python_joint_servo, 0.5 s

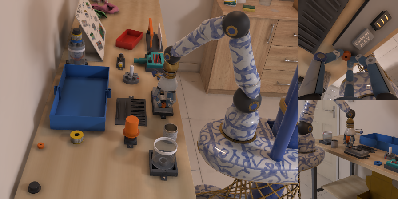R joints -16 16 -47 128 18 42 125, 369 -154 56, 1 0 -100, -98 -20 -1, 17, tips 0 -22 147, 0 13 141, -9 11 145. Torso joints 445. Base. Camera 574 1213 994, -8 -83 -56, -100 3 9
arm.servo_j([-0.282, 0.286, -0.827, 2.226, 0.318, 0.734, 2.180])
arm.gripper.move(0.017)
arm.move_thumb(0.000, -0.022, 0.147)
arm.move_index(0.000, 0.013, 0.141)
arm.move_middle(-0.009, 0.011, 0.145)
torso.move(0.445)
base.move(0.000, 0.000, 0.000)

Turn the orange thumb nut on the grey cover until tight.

arm.servo_j([-0.314, 0.298, -0.860, 2.221, 0.344, 0.746, 2.327])
arm.gripper.move(0.002)
arm.move_thumb(0.001, 0.002, 0.135)
arm.move_index(-0.006, -0.001, 0.134)
arm.move_middle(0.000, -0.017, 0.130)
